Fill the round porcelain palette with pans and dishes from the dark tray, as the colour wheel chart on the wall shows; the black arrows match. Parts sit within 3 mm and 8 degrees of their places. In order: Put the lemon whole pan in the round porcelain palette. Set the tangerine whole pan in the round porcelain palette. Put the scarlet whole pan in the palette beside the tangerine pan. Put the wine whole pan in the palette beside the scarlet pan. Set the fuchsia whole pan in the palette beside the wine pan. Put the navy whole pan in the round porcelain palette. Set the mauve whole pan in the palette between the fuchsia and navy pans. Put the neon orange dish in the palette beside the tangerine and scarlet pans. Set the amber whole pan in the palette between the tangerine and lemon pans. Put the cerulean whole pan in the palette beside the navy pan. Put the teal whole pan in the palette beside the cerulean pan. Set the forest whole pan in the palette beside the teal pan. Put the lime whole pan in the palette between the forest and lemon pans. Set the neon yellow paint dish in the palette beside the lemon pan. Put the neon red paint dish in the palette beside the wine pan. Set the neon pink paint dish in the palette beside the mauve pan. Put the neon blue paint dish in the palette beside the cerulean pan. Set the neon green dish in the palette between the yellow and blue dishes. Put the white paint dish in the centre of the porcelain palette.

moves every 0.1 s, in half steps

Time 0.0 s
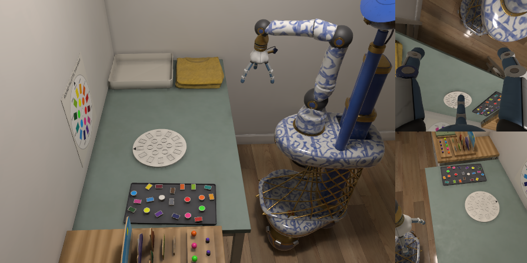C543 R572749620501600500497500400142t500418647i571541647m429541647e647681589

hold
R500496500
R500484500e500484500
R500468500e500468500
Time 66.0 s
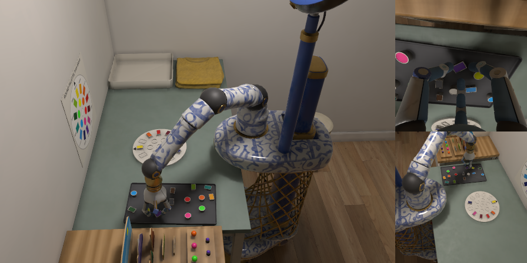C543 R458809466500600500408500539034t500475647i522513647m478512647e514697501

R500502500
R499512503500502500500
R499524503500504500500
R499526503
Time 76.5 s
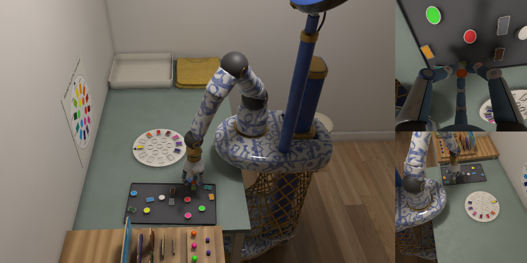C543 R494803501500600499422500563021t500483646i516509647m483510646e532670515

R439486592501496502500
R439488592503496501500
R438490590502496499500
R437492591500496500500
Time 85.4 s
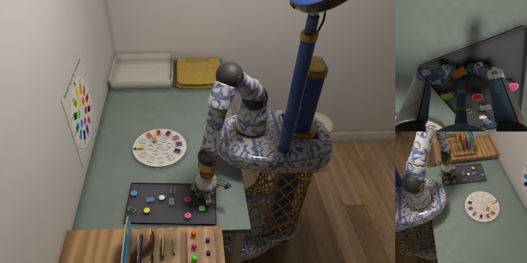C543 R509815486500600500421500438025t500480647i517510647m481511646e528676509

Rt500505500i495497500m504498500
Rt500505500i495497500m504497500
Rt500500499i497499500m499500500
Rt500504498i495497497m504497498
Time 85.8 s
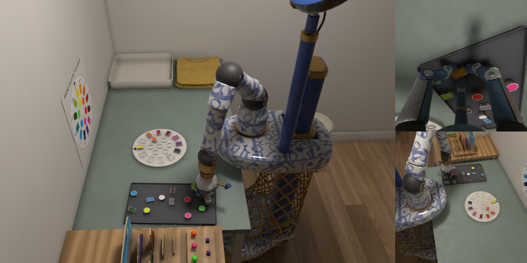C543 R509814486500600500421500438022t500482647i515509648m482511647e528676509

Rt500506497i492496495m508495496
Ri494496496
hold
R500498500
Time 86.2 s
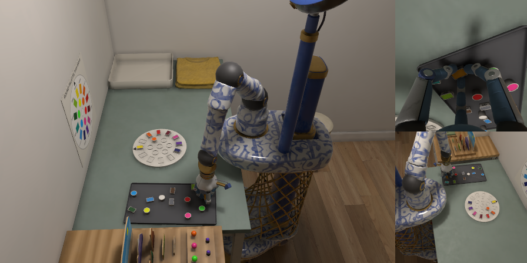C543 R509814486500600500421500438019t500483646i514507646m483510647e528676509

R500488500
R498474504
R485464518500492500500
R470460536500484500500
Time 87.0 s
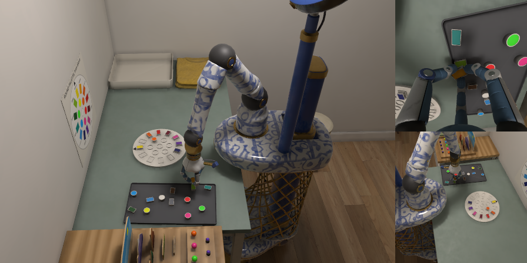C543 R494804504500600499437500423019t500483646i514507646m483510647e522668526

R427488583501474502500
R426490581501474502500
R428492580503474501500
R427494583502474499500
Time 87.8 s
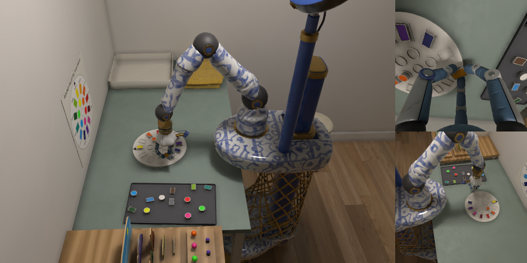C543 R465801536500600500468500405019t500483646i513508646m483510646e507671552

R428500580501474502500
R426502581501474502500
R427504583500474500500
R429506582500474500500
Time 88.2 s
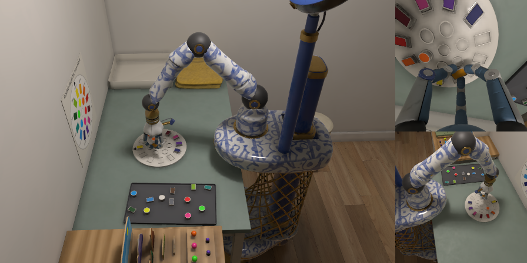C543 R448802556501600500488500401019t500483646i513508646m483509646e501676564

R429508582501474502500
R431512576501474502500
R439516567501476502500
R451518555501476502500
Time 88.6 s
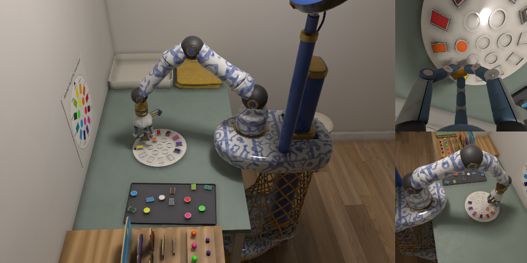C543 R435805571501600500507500400019t500483646i513508646m483509646e495686575

R470520533501482502500
R486520515501490502500
R495512503i496497498
R500506500
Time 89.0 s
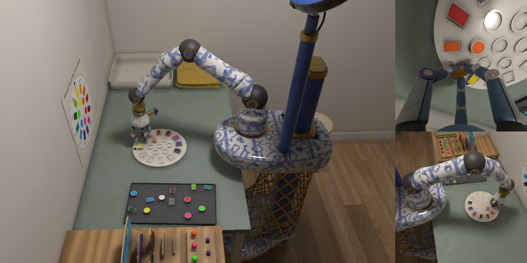C543 R432808575500600500514500401019t500483646i513508646m483509646e492691578

hold
hold
R503508501
R504520502500498500500
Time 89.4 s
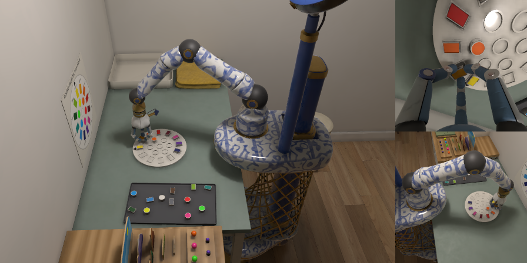C543 R432809575500600500514500401019t500482647i514507646m483509646e492691578

R503520501
R500512500t500505498i497498498m506496497
R500506500t500502499i499499499m502499499
R500506500t500499500i501500500m499500500
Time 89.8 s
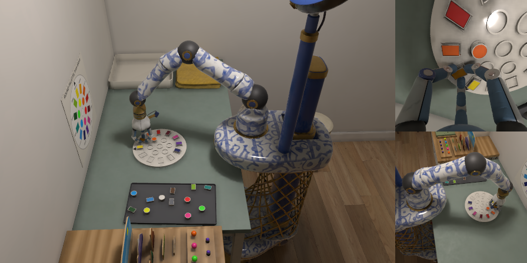C543 R432812575500600500515500401020t500482647i514508646m483510646e491693578

Rt500498500i501501500m499500500
Rt500498500i501501500m498501500
Rt500498500i502502500m497501500
Rt500495500i506504500m494503501
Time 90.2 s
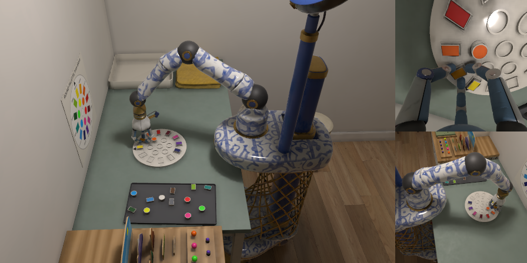C543 R432812575500600500515500401024t500479647i516509646m483510645e491693578

Rt500495500i506504500m492504501
hold
Rm499501500
Rm502499500
hold
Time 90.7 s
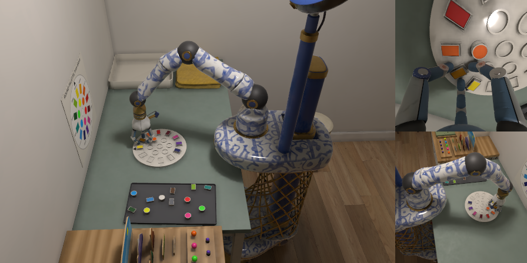C543 R432812575500600500515500401035t500475647i521512647m478513647e491693578

hold
hold
R500488500
R501476497
R504464479500504500500
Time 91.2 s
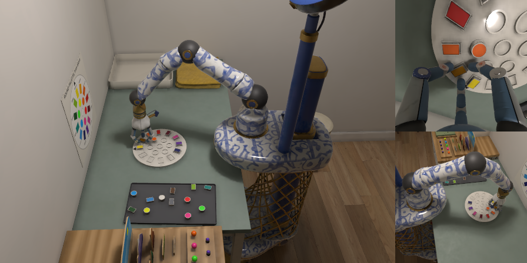C543 R432810575500600500515500401034t500475647i521512647m478512647e491692578

R509460458500508500500
R513468430500512500500
R517478408500512500500
R519486395499512498500
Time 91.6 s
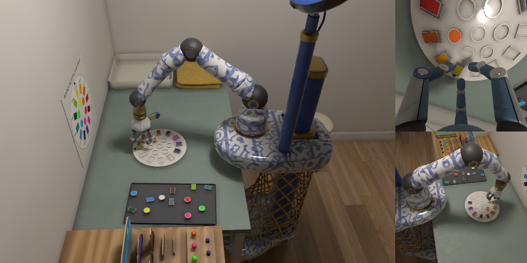C543 R435804561500600500507500400034t500475647i521512647m478512647e494686570

R520488394499512498500
R520492394500512500500
R520494394498512501500
R519498395497512499500
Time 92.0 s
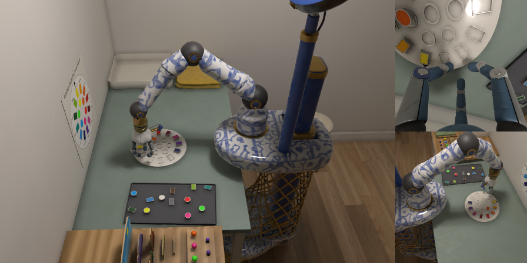C543 R438802539500600500498500400034t500475647i521512647m478512647e495683557

R519500395499512498500
R519502395500512500500
R520504394500512500500
R519504395498512501500
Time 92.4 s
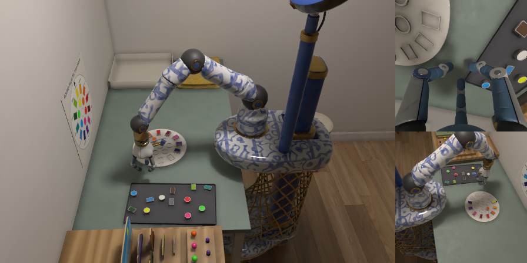C543 R442802519500600500490500400034t500475647i521512647m478512647e495684544

R519508395498512501500
R520510397500512500500
R520514401499512498500
R515516413498512501500
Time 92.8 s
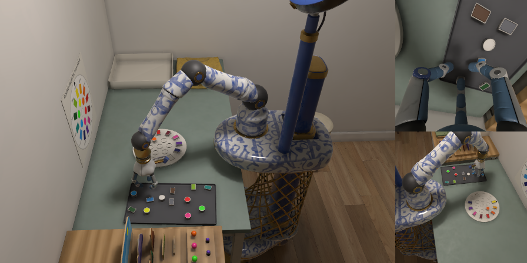C543 R446804495500600500480500402034t500475647i521512647m478512647e496689531

R512518431498512501500
R508518454498510501500
R504516475500506500500
R502510492
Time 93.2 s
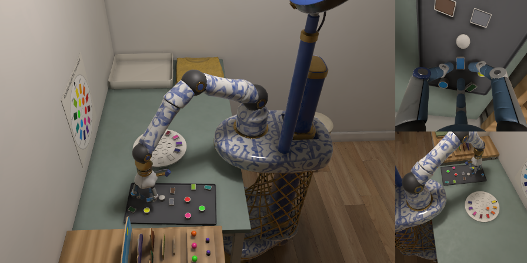C543 R448808484500600500473500404034t500475647i521512647m478512647e496694524

hold
hold
R500498500
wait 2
R498512504
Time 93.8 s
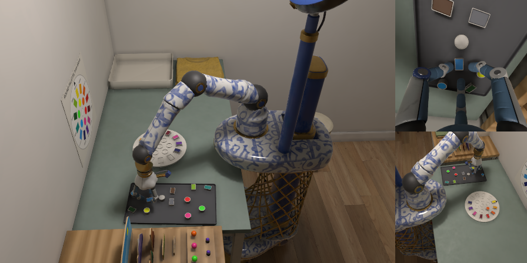C543 R448808483500600500473500404034t500475647i521512647m478512647e497694523

R497526506
R498528505
R499520503t500503500i498499500m502499500
R501512502t500506500i496498500m504498500
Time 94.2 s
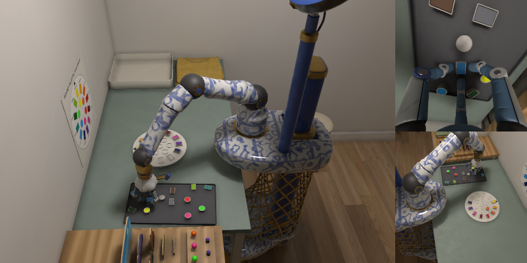C543 R447813484500600500473500404033t500475647i521512647m479512647e495697523

R500508500m504498500
Rt500506500i496498500m504498500
Rt500506500i496497500m504498500
Rt500506500i496497500m504498500
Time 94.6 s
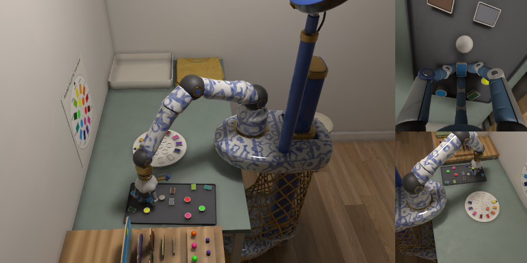C543 R447814484500600500473500404023t500482647i517511647m483510647e495698523

Rt500500499i500499500m504497500
Rt500499499m505497500
Rt500506498i494496497m504498498
Rt500509497i491495496m505498497
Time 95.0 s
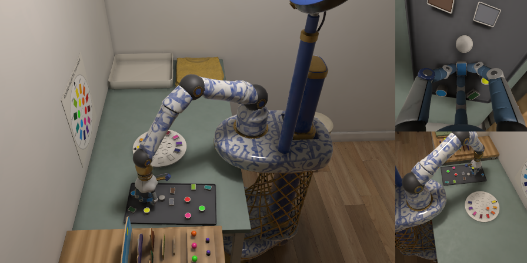C543 R447814484500600500473500404021t500482647i518510647m486508647e495698523

Rt500508498i492496497m502499498
R500498500t500506498i493495497m503498498
R500492500t500505498i494494497
R501482502500502500500i494493497
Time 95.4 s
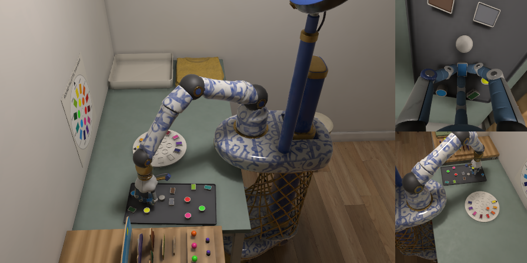C543 R447814484500600500473500404019t500484647i516511647m486509646e495697523

R501470506500508500500
R504462516500516500500
R512462537500526500500
R517466559500532500500
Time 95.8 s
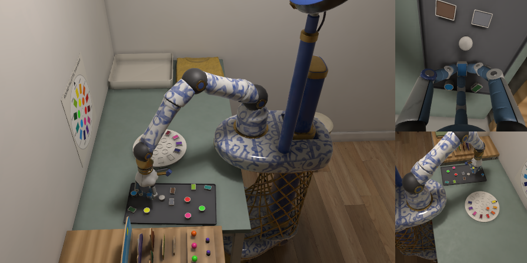C543 R449807488499600500463500407019t500484647i517511647m486508646e498691525

R522474575500536500500
R523480581499538498500
R524486583499538498500t500506498m504498498
R525488585502538499500t500507497i492493496m505497497
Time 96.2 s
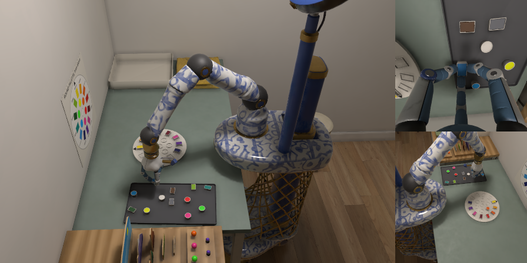C543 R454803504499600499439499421019t500484647i517511647m486508646e502681533

R525492585502538499500i492492496
R524494583502538499500
R524496583501536497500
R524500583501536497500
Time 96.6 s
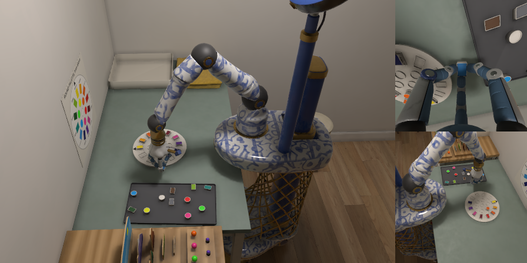C543 R458801520499600500422499438019t500484647i517510647m487508646e506674540

R524504583500538500500
R524506583500538500500
R524510578502538499500
R520514572502536499500
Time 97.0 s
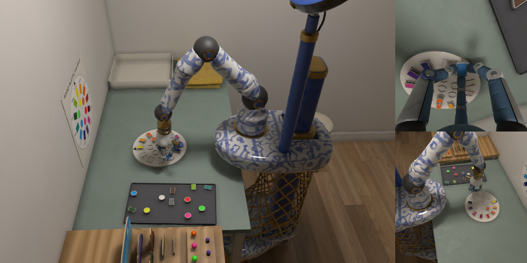C543 R464803539500600500407499465019t500484647i517510647m487508646e508671547

R516518557500534500500
R513520543500530500500m504498499
R507520524502520499500
R501518506502510499500
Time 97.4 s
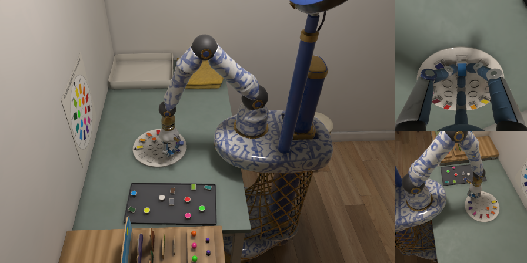C543 R467807548500600500401500485019t500484647i517510647m486509646e506672550

hold
R500504500
hold
hold
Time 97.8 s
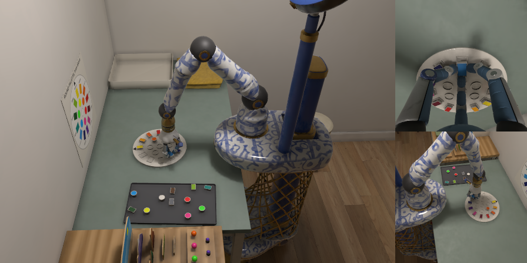C543 R467808548500600500401500486019t500484647i517510647m486509646e505673550

R500510500500502500500
R501518502500504500500
R501518502
R501512502t500505498i494494497m502498499
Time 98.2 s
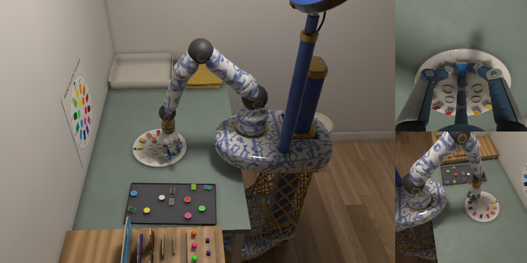C543 R467811549500600500401500488019t500484647i517510647m486509646e503675549

R500508500t500502499i498498499m501499499
R500506500t500499500i501500500m499500500
Rt500499500i501501500m499501500
Rt500498499i502501500m498502500
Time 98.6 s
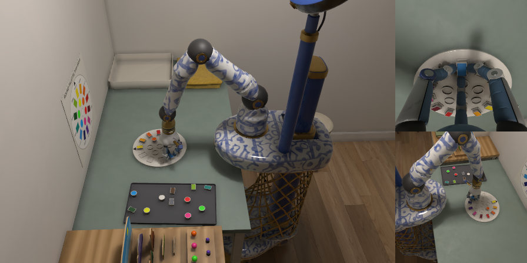C543 R467812549500600500401500488021t500482648i517511647m485509646e502676550

Rt500498500i503502501m498502500
Rt500493500i506504501m495503500
Rt500493500i509505501m494503500
hold
